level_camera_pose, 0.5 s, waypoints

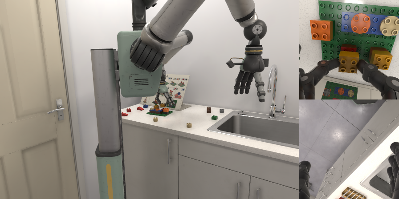R 382 175 831, 0 100 0, -7 0 100, 126, tips 0 -75 145, 23 74 147, 0 74 147, -23 74 147. L 88 399 1635, 5 100 -2, -85 5 53, 25, tips 0 21 144, 23 -82 143, 0 -22 146, -23 -84 143. Base. Camera 468, -1 22 98, 100 3 0
R596544458500600500493500600126t500500500i500500500m500500500r500500500 L522600659505600498415505553025t500500500i500500500m500500500r500500500 B500500500

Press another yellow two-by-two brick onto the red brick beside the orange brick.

R595544458500600500493500600126 L523604659505600498415505553010t500474487m500540478r500495497
